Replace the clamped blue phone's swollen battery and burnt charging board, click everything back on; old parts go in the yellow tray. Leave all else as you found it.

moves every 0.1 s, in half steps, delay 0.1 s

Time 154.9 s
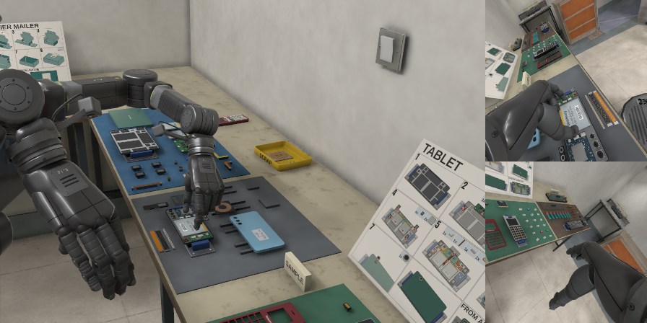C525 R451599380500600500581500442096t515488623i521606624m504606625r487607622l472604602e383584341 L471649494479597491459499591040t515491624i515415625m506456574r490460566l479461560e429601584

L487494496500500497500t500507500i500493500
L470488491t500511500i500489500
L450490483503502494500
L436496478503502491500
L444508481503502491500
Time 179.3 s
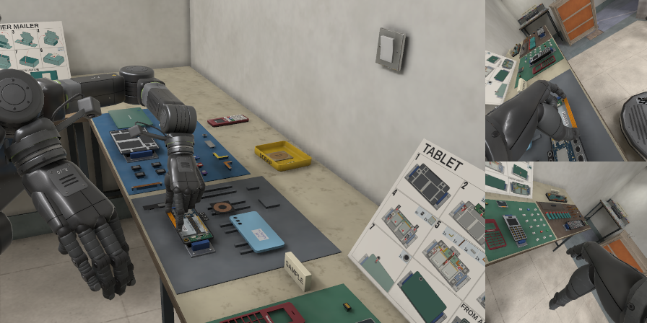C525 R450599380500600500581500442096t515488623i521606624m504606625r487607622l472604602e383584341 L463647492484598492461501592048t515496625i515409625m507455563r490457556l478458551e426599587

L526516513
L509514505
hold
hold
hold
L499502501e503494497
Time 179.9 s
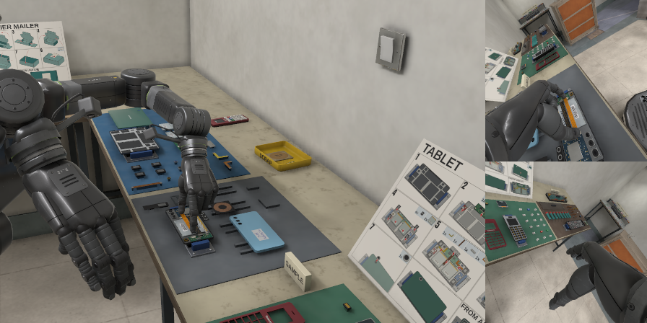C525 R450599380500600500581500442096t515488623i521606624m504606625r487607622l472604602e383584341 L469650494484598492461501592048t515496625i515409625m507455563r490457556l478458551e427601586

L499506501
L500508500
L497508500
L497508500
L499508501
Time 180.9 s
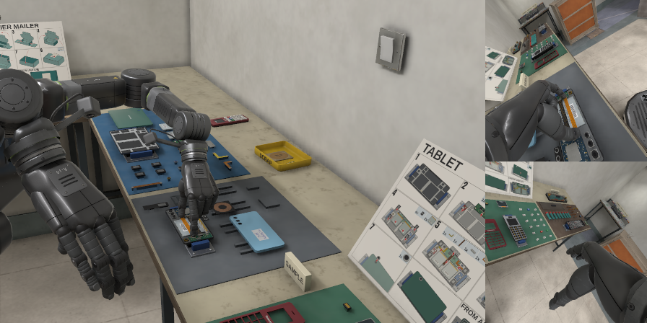C525 R450598380500600500581500442096t515488623i521606624m504606625r487607622l472604602e383584341 L469653494484598492461501592049t516496624i516410625m507455563r490457556l478458551e427601586

L497498503
hold
hold
hold
hold
hold
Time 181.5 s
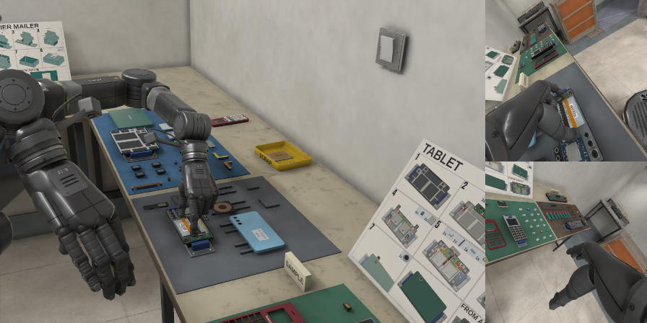C525 R451599380500600500581500442096t515488623i521606624m504606625r487607622l472604602e383584341 L469653494484598493461500592048t516496624i515409625m507455563r490457556l478458551e427601586

Lt500485500i500515501m500500501r500500501l500500501
Lt500493501i500507501m500501505r500500503
Lt500503500i500498500m500502508r500502507l501502505
L499498501t500507500i500495500m500500506r500503508l501502508
Lt500508500i500494500m500500506r500502506
Lt499508499m500500505r500501503
Lt499505499i500497499r500500502
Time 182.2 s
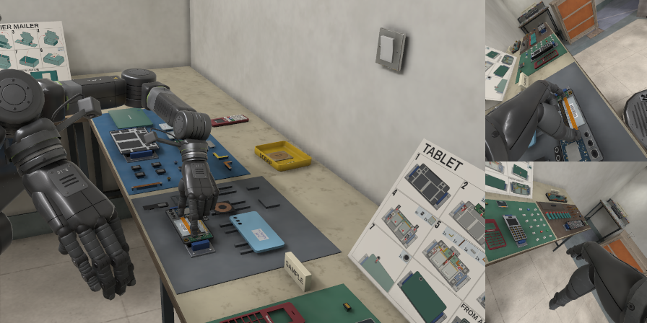C525 R450599380500600500581500442096t515488623i521606624m504606625r487607622l472604602e383584341 L469652494484598493461500592056t516502625i515404626m507456572r490460565l479461559e427601586

Lt500497500i500504500m500500501
Lt500488501i500512501m500500498r500500498l500500498
Lt500498500i500501500m500499500r500500501l500501500
Lm500500501r500500501
L497498500t500504499i500494499
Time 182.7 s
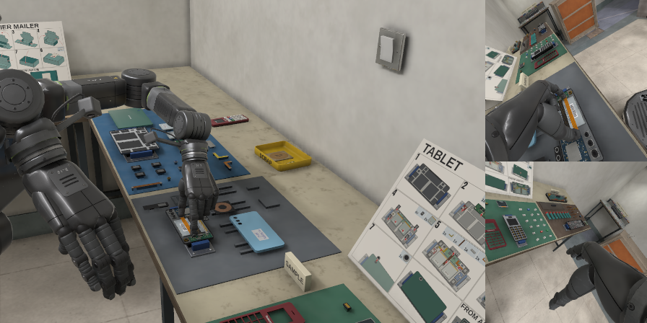C525 R450599380500600500581500442096t515488623i521606624m504606625r487607622l472604602e383584341 L469652494484598493461500592052t515499625i515408626m507456573r490460565l478461559e427601586

Lt500504500
L497496500
L499492501t500501500i500501500
L499486501t500499500
L499482501
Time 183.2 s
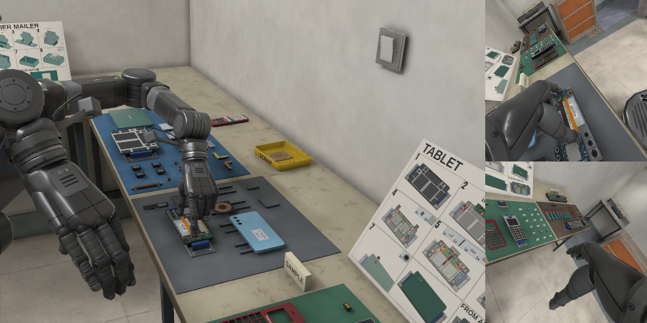C525 R451599380500600500581500442096t515488623i521606624m504606625r487607622l472604602e383584341 L469652494484598493461500592058t515504624i515404625m507457574r490460566l478461559e427601586

L497478500t500499500
L497480500
hold
hold
hold
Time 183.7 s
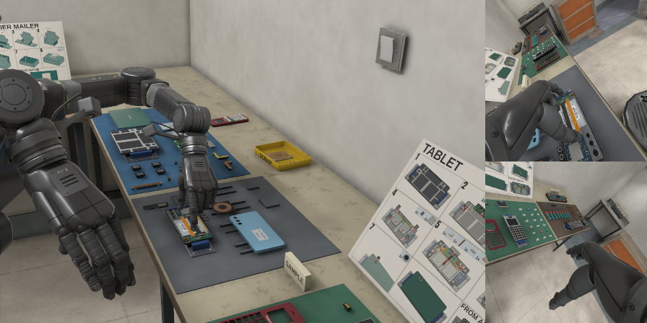C525 R451599380500600500581500442096t515488623i521606624m504606625r487607622l472604602e383584341 L469648494484598493461500592057t515502624i515404625m507457574r490460566l478461559e427600586

hold
Lt500501500i500498500
Lt500504500i500495500
Lt500507499i500494499
Lt500508499i500493499
Lt500506499i500495499
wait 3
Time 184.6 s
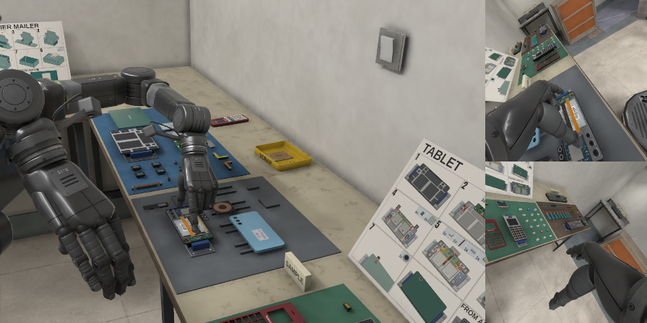C525 R451599380500600500581500442096t515488623i521606624m504606625r487607622l472604602e383584341 L469648494484598493461500592071t515512623i515394624m507457574r490460566l478461559e427600586

L484500520500500497500t500498501i500502501
L468502544501500496500t500492501i500508501
L449504570504500493500t500488501i500511501
L438506584505500488500t500487501i500512500
L432506590507502487500i500513491
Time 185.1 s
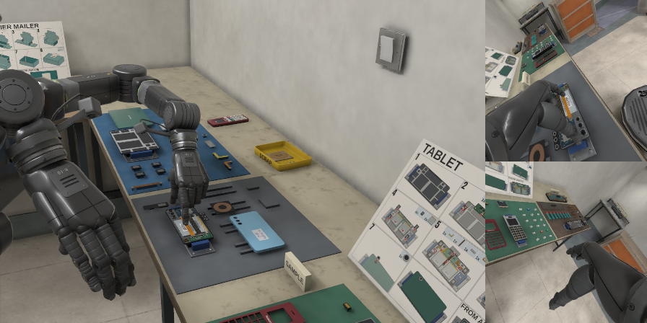C525 R451599380500600500581500442096t515488623i521606624m504606625r487607622l472604602e383584341 L462649503487599494461500592058t515504624i515405625m507457574r490460566l478461559e420600592

L432510590507502487500i500514485
L438522581508502488500t500499497i501512484
L444534571507500490500t500495493i501510490
L461542548505500491500t500490486i501510497
L480542525t501489484i501506500
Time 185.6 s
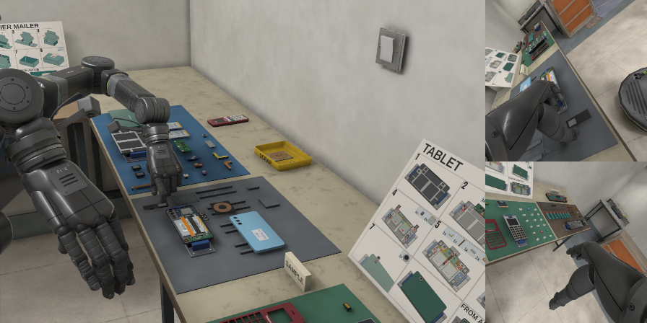C525 R450598380500600500581500442096t515488623i521606624m504606625r487607622l472604602e383584341 L447655524498600500461500592036t516493621i516425608m507457574r490460566l478461559e394598606

L493528507501502499500t501490488i501505500
Lt501491494
Lt501491498i500502500
Lt500499499i500502499m500500499r500500499
Lt500498499i501506498m500500497r500500498l501499499
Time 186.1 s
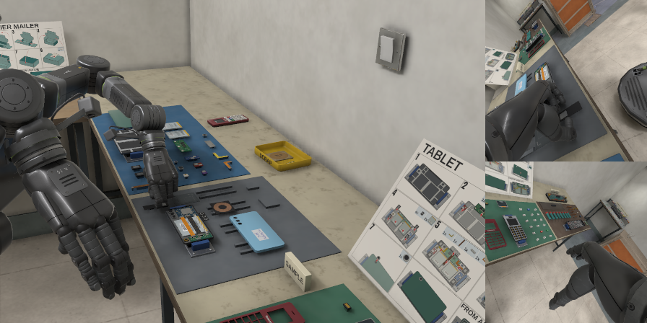C525 R450598380500600500581500442096t515488623i521606624m504606625r487607622l472604602e383584341 L446660526500600500462499593017t517477607i517432608m507457574r490460566l478461559e390598607

Li500501500m499500500r499500500l501500500
Lt501496500i500499501m500500501r500500501
Lt500498500i500500501m500500501r500500501
Lt501498500i500498500m500500501
Lt500499500
hold
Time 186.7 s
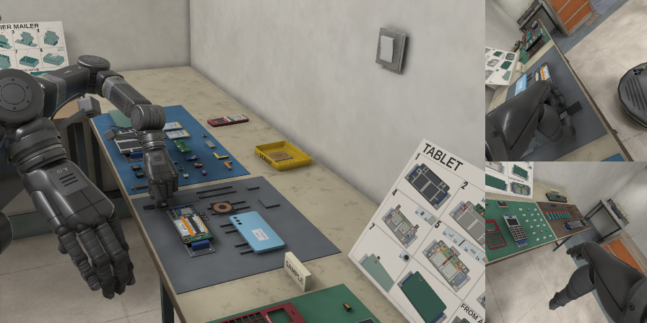C525 R450598380500600500581500442096t515488623i521606624m504606625r487607622l472604602e383584341 L446660526500600500462499593014t517474606i518434608m506457574r490460566l479461559e390598607

L500504500
L499514501
L499520501
L500516500
L500510500
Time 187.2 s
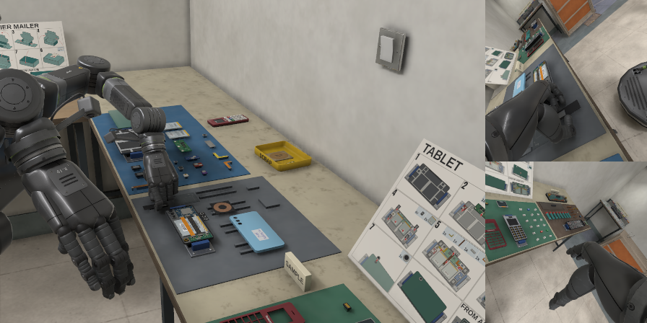C525 R450598380500600500581500442096t515488623i521606624m504606625r487607622l472604602e383584341 L446662526500600501462499593014t517474606i518432607m506457575r490460566l479461559e390599607

L500506500
hold
Li499500501
hold
Lt500500501i499500502
hold
Lt500498500i500502501
Lt501492500i501507501
Lt500495500i500505501
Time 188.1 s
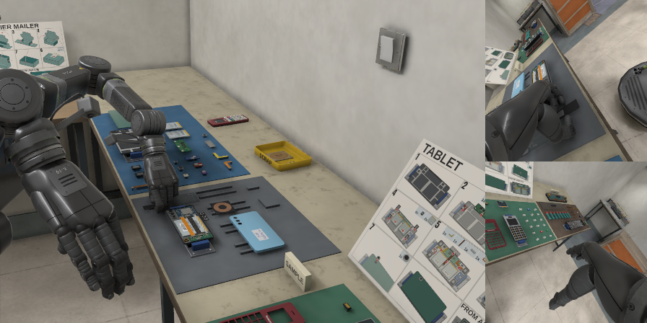C525 R450598380500600500581500442096t515488623i521606624m504606625r487607622l472604602e383584341 L446663526500600500462500593014t517474607i517433607m506457575r490460566l479461559e390599607

Lt500497500i500505500
Lt500499500i501505500
Lt500504500
Lt500502500i500501500
Lt500499499i500502499m500500498r500500498l500499499
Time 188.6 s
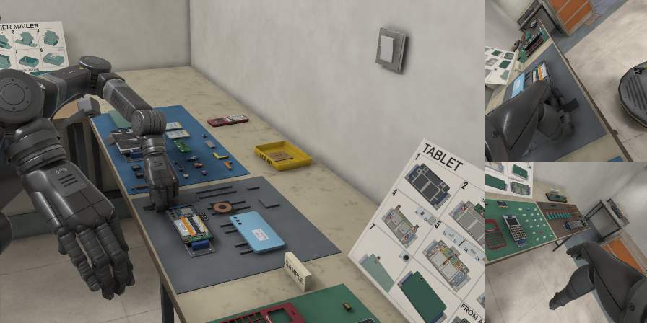C525 R450598380500600500581500442096t515488623i521606624m504606625r487607622l472604602e383584341 L446663525500600500462500593007t517469607i518438608m506457574r490460566l479461559e391599607

Lt500496498i500503498m500500497r500500497l500500498
L497502503m500500497l500500497
L499498501i500504499m500500497r500500497l500500497
L499496501m500500497r500500497
L499494501m500500497l501499498
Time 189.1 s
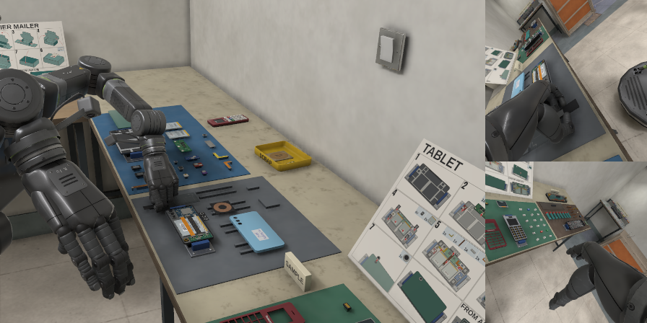C525 R450598380500600500581500442096t515488623i521606624m504606625r487607622l472604602e383584341 L446663526500600500462500593005t517468605i518439607m506457571r490460563l479461556e390599607

L499490501m500500497r500499498
L500486500
L500482500
L499482499
L499486499
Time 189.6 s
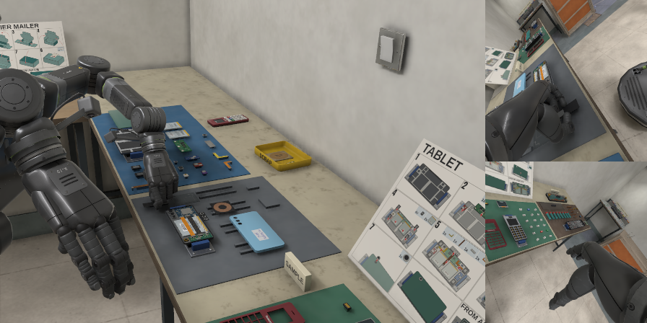C525 R450598380500600500581500442096t515488623i521606624m504606625r487607622l472604602e383584341 L446661526500600501462499593005t517468606i518439607m506457567r490459560l479460554e390598607

hold
hold
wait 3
L501500499
hold
hold
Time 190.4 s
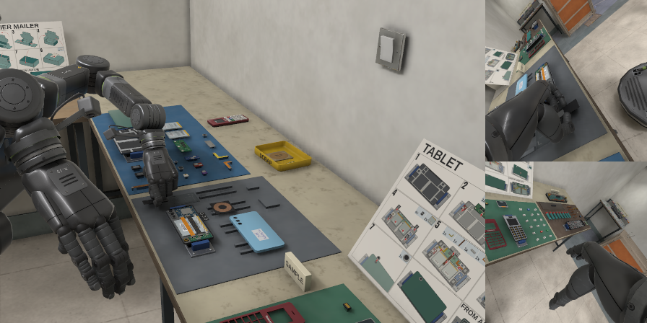C525 R450598380500600500581500442096t515488623i521606624m504606625r487607622l472604602e383584341 L446659526500600500462499593005t517468606i518439607m506457567r490459560l479460554e390598607

hold
L503478494
L509460484
L527456462
L543468439501498499500e580500473
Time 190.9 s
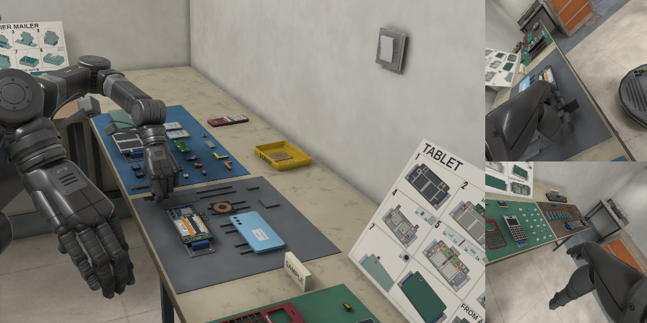C525 R450598380500600500581500442096t515488623i521606624m504606625r487607622l472604602e383584341 L447655524500600500462500592005t517468606i518439607m506457567r490459560l479460554e391598607

L555482423
L558490417500498497500
L556496416500498497500
L555498417
L556498416500498497500
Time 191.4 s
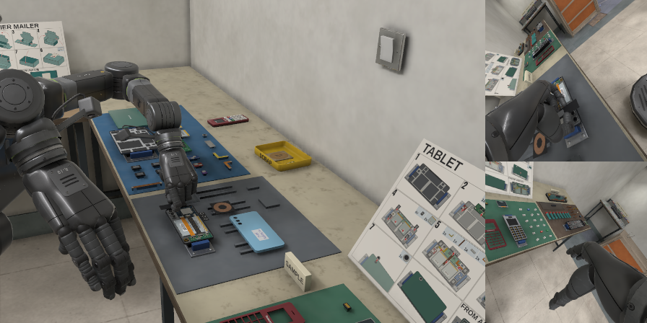C525 R451598380500600500581500442096t515488623i521606624m504606625r487607622l472604602e383584341 L461651505501600501461499592005t517468606i518439607m506457567r490459560l479460554e413599597

L555498417
L554500422500498497500e570500431
L548502428e560498436
L535512448
L519520471500500497500
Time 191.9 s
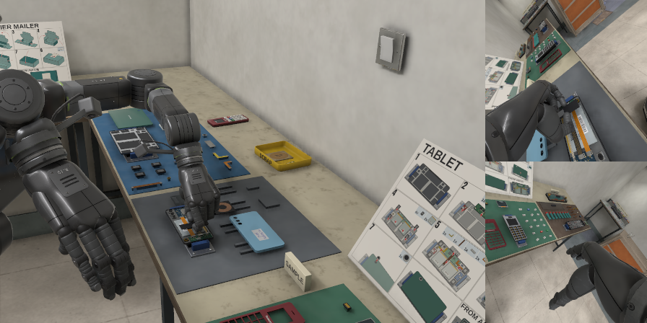C525 R451599380500600500581500442096t515488623i521606624m504606625r487607622l472604602e383584341 L474652485502600502460499592005t517468606i518439607m506457567r490459560l479460554e433600580

L505516491
hold
hold
L499498501
hold
L499502501
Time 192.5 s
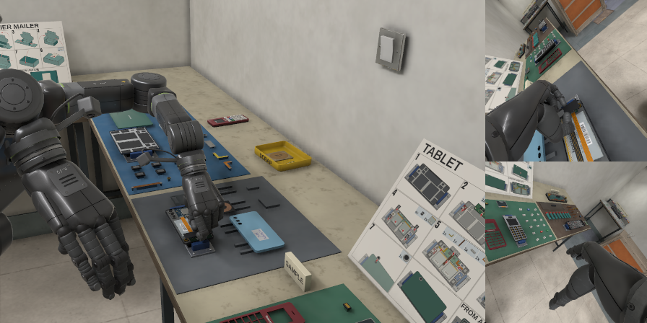C525 R450598380500600500581500442096t515488623i521606624m504606625r487607622l472604602e383584341 L476655483503600502460500591005t517468606i518439607m506457567r490459560l479460554e436602576

L499508501499500499500
L497508503
L497504503
hold
hold
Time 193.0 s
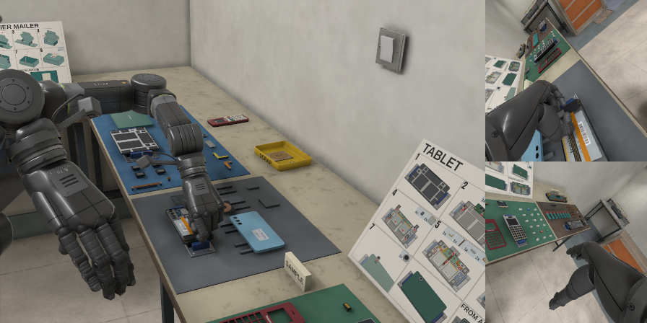C525 R450599380500600500581500442096t515488623i521606624m504606625r487607622l472604602e383584341 L476657483503600501460500591005t518468606i518439607m506457567r490459560l479460554e435602577

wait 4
Lt500499500i500502500
Lt500499500i500501500
Lt500501500i500499500
Lt500502500i500498499
Lt500503500i500497500
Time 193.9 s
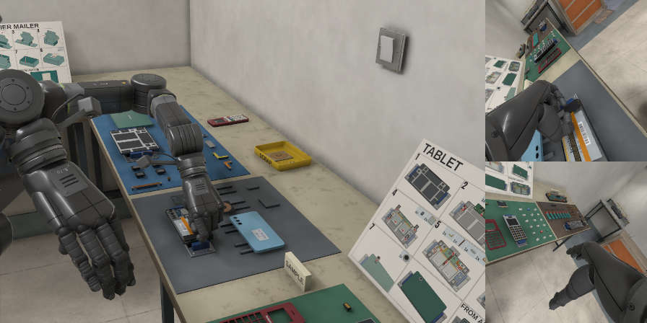C525 R450599380500600500581500442096t515488623i521606624m504606625r487607622l472604602e383584341 L476657483503600501460500591005t517469606i518439607m506457567r490459560l479460554e435602577

Lt500504500i500496500
Lt499507501i499495500m500500503r500500502l500500502
Lt499504500i499496500m500500505l500500503
Li499497500m500500505
Lm500500504r500500502
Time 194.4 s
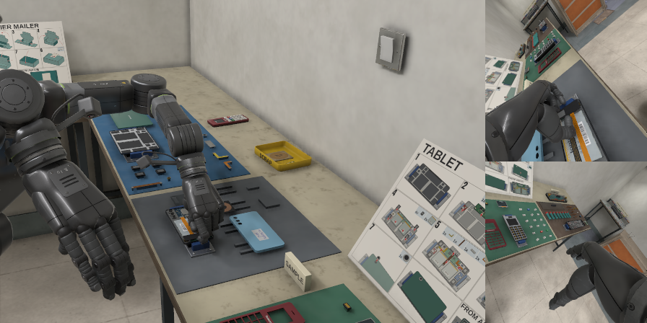C525 R450599380500600500581500442096t515488623i521606624m504606625r487607622l472604602e383584341 L476657483503600501460500591015t517475606i517433607m506457571r490459562l479460556e435602577

Lr500500502l500500502
L499496501r500500502
Lr500500502
L499492501r500500502l500501501
L497490500
L497488500
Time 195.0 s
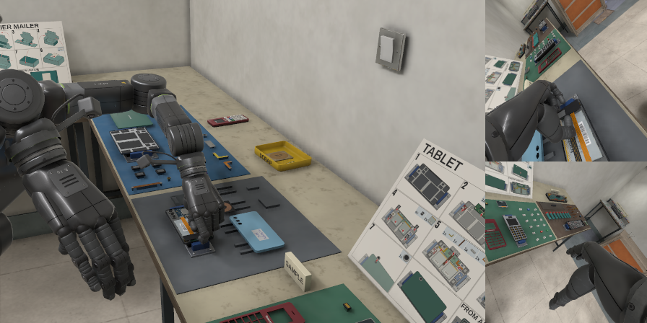C525 R450599380500600500581500442096t515488623i521606624m504606625r487607622l472604602e383584341 L476656483503600501460500591015t517475606i517432607m506457574r490459565l479460559e435602577

L499490501
hold
L499496501
Lm500499501
hold
hold
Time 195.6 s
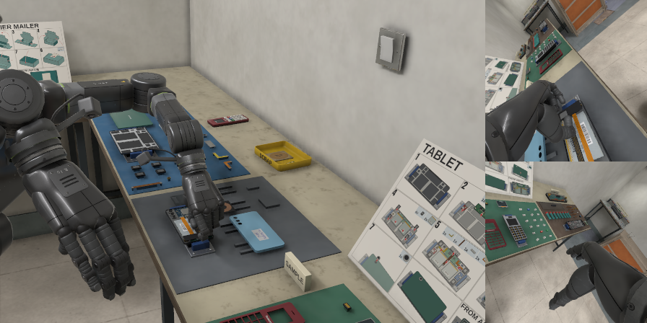C525 R450599380500600500581500442096t515488623i521606624m504606625r487607622l472604602e383584341 L476654483503600501460500591016t517475606i517432607m506456574r490459566l478461559e435602577

L499496501
hold
L499496501
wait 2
L499498501499482499500
L497498503497462500500
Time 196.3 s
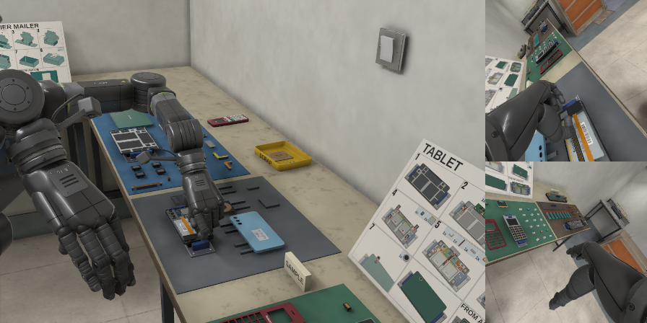C525 R450599380500600500581500442096t515488623i521606624m504606625r487607622l472604602e383584341 L476654483503600501460500591016t517475606i517431607m506456574r490459566l478461559e435602577

L497498503496442502500
L497500503494430503500
L499498501493424502500
L499498501493422502500
L499498501493420502500e523510464
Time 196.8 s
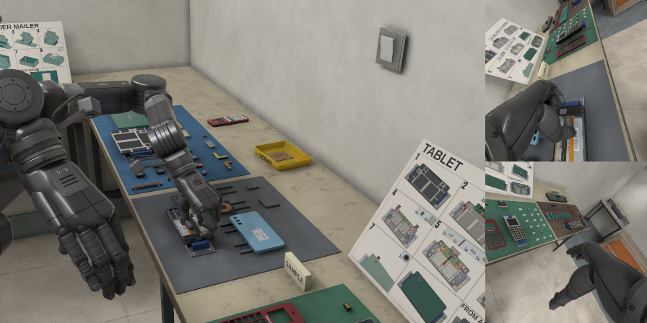C525 R450599380500600500581500442096t515488623i521606624m504606625r487607622l472604602e383584341 L476654483502600499422502562016t517475606i517431607m506456574r490459566l478461559e436603576

L497500500493420502500
L497500500493422502500
L497500503494424503500
L497500503496436502500e524510451
L497498503497450500500
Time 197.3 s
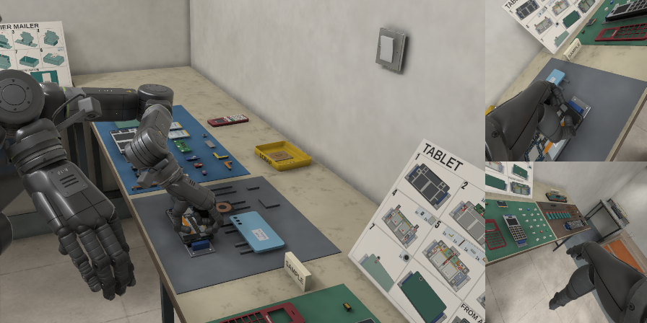C525 R451599380500600500581500442096t515488623i521606624m504606625r487607622l472604602e383584341 L476655483503600494400503500016t517475606i517431607m506456574r490459566l478461559e442607565

L499504501499472501500
L499510501
L497514503500498500500
L496512502
L496512502
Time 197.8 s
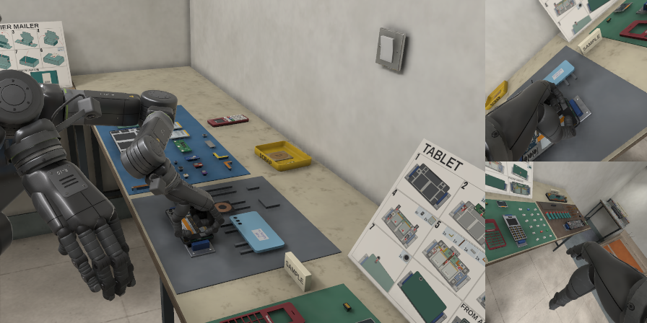C525 R450599380500600500581500442096t515488623i521606624m504606625r487607622l472604602e383584341 L476656483504600493403502476016t517475606i517432607m506456574r490459566l478461559e444609560

L496516502t501500501i500500501
hold
Lt501499501i500501501m500500499
L497506503t501497500i501504499m500500497r500500498l500500498
L499498501t501494499i501506498r500500497l501500497
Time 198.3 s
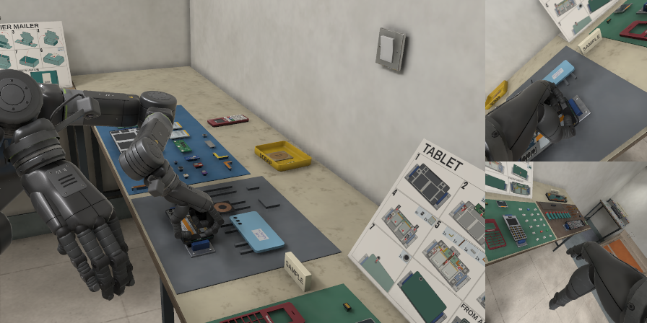C525 R450599380500600500581500442096t515488623i521606624m504606625r487607622l472604602e383584341 L475657483504600493403503476015t516474605i517431607m506456574r490459566l478461559e444610560

L500486503t501495500m500500497
L501476501t500503502i499497502m500500502r500500502l500500502
L500478503m500500502r500500502l500500502
Li499496502
L497496503m500500501r500500501l500500501
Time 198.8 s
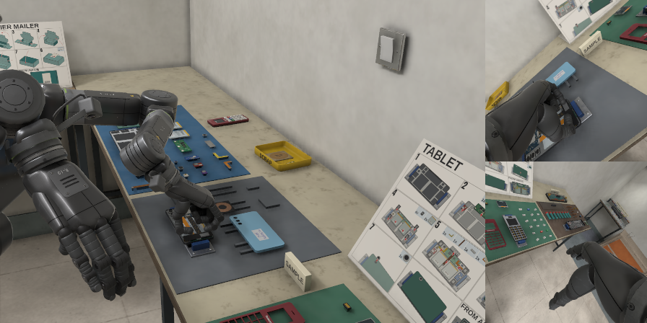C525 R451599380500600500581500442096t515488623i521606624m504606625r487607622l472604602e383584341 L476654483504600494403502476013t517473606i517433608m506456573r490460565l479461559e444608560

hold
hold
L494490519500510500500t499505500i499495500
L490482540499524501500t499511502i499489501e474480560
L484484567497544503500e444476604
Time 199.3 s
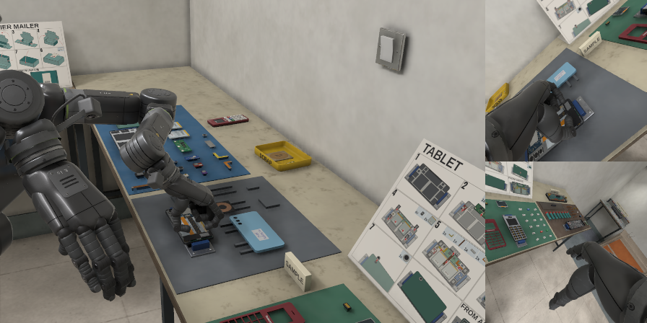C525 R451599380500600500581501442096t515488623i521606624m504606625r487607622l472604602e383584341 L475653485503600494402502481020t517477607i517429608m506456574r490460566l478461560e443608561

L479492587496562504500i499494501e411478633
L477498598496572504500t499502500
L475498600496574504500
L476498596496572504500
L478498591496568504500
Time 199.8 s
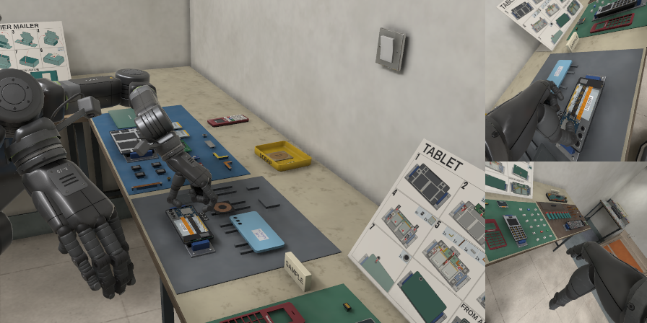C525 R450598380500600500581500442096t515488623i521606624m504606625r487607622l472604602e383584341 L470651507495600492406498534032t515486608i515421609m506456574r490460566l478461560e422603590

L480498588494566503500
L482498587496566502500
L482506584497566503500
L482518581497568503500
L484528564496558504500
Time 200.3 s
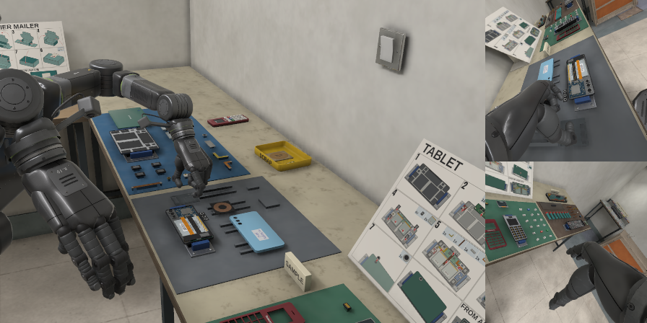C525 R450598380500600500581500442096t515488623i521606624m504606625r487607622l472604602e383584341 L465652529488599494439498579032t515486608i515421609m506456574r490460566l478461560e401599603

L490536537496540502500
L495530514499522501500
L497518503
hold
hold
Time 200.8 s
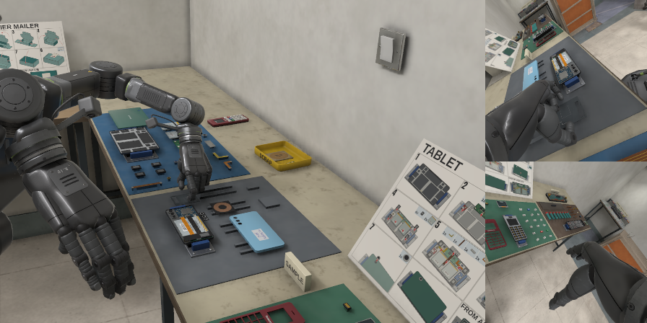C525 R450598380500600500581500442096t515488623i521606624m504606625r487607622l472604602e383584341 L463659536485599495460499592032t515486608i515421609m506456574r490460566l478461560e400601604

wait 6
L499498499
hold
hold
L499508499
L499518499
L499520499
L500512500
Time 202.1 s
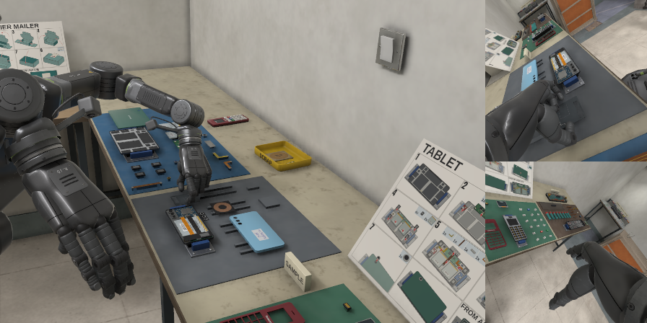C525 R450598380500600500581500442096t515488623i521606624m504606625r487607622l472604602e383584341 L463661535485599495460498592032t515486608i515421609m506456574r490460566l478461560e400601604

L500506500
hold
L497502500
Lt500500501
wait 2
Lt501495498i501505498
Lt500497500i500503500r500500499l500500499
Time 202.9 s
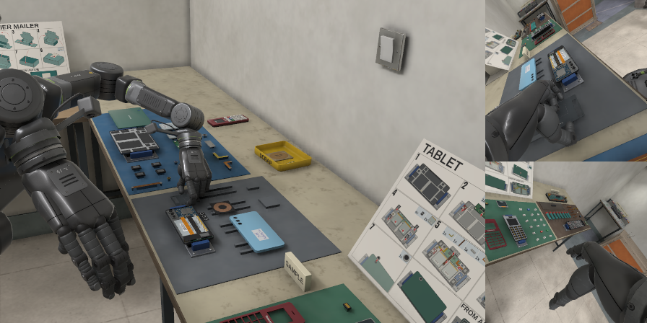C525 R450598380500600500581500442096t515488623i521606624m504606625r487607622l472604602e383584341 L463662535485599495460499592032t515485608i515421609m506456574r490460566l478461560e400602604

Lt500497500i500503500m500500497r500500497l501500497
Lt500498500i500502500
Lm500500497r500500497
L500498500m500500497r500500497l500499498
L500496500m500500497
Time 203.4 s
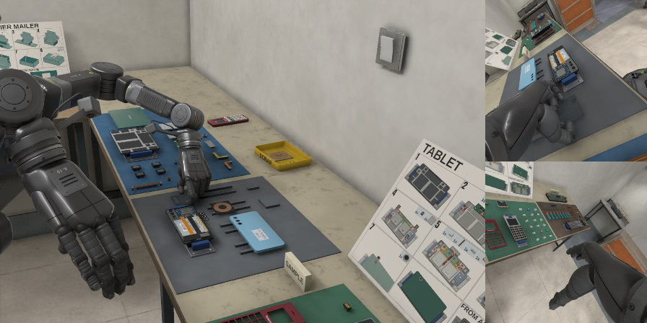C525 R450598380500600500581500442096t515488623i521606624m504606625r487607622l472604602e383584341 L463663535485599495460499592029t515484608i516423608m506456571r491460563l479461557e400602604

L499494499
L499492499t501496499i501503499m500500497r499499498l500499498
L499488499
L500484500t501496498i501504498
L499480501r500499499
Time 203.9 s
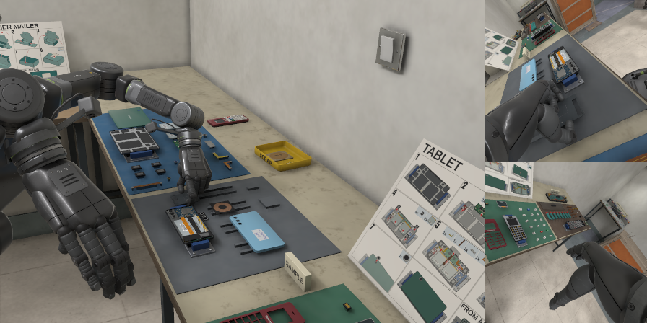C525 R450598380500600500581500442096t515488623i521606624m504606625r487607622l472604602e383584341 L463661535485599495460498592028t516483607i516423608m506456567r490459560l478459554e400602604

L499482501i500504499
hold
hold
hold
hold
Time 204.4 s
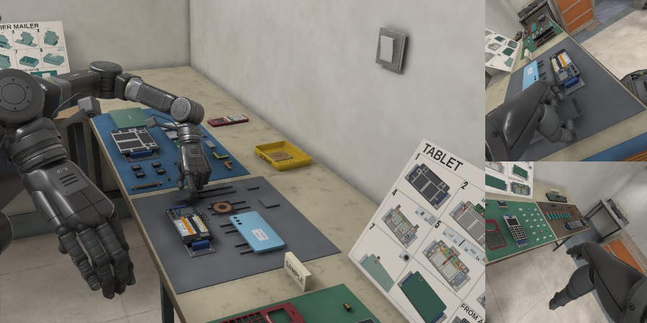C525 R450598380500600500581500442096t515488623i521606624m504606625r487607622l472604602e383584341 L463658536485599495460498592027t517482607i516422608m506456566r490458559l478459554e400601604

L500476489
L499458475499502499500
L501458443497502497500e527492489
L503474415497502497500
L503486397497502497500
